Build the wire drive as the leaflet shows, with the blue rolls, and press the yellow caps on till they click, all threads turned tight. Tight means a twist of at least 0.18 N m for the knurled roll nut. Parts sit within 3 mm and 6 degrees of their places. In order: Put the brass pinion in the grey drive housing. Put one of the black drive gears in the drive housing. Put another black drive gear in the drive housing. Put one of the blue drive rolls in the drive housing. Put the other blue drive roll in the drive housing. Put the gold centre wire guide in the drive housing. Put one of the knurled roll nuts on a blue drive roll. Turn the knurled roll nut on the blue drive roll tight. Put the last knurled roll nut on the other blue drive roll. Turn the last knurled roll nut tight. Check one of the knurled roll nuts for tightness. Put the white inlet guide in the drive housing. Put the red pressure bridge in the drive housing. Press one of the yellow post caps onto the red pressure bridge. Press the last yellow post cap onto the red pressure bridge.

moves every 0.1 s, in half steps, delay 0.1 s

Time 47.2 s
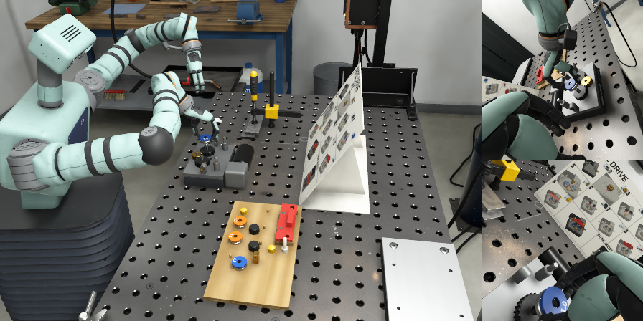C533 R462674549500600500600500491028t513518605i517559606m504558605e439636476 L453653596500600500463500593034t513484604i518437605m503437605e392633660

R499512496502500501500
R499514497
R499514497
R499512497
R499506497
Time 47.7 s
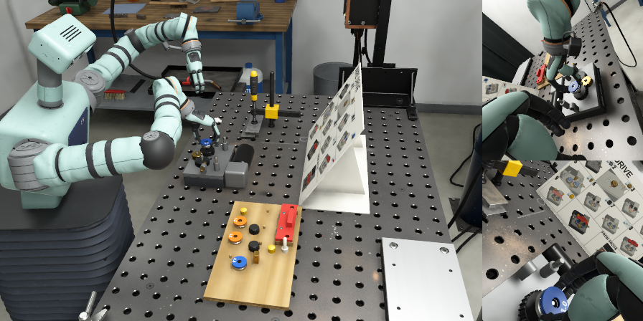C533 R462678549499600500600501491028t513518605i517559606m504558605e439638476 L453653596500600500463500593034t513484604i518437605m503437605e392633660

hold
R496498499
hold
hold
R499506497
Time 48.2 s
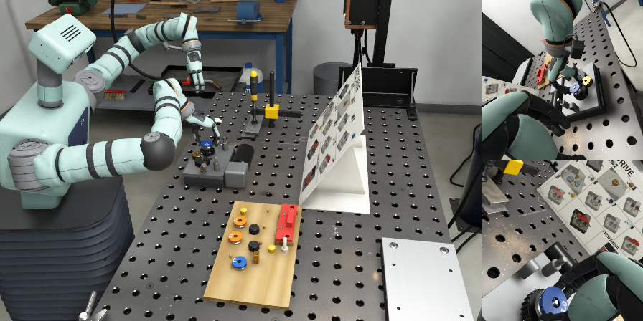C533 R462679549499600500600501491028t513517605i517559606m504557605e439639476 L453653596500600500463500593034t513484604i518437605m503437605e392633660

R499516497
R497510497
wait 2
Rt501516496i500489497m500495498
Rt500505499i500496499m500498499
R498496499t500499500i500501500m500501500
R498492499t500499500m500501500
R497480497t500499500i500502500m500502500
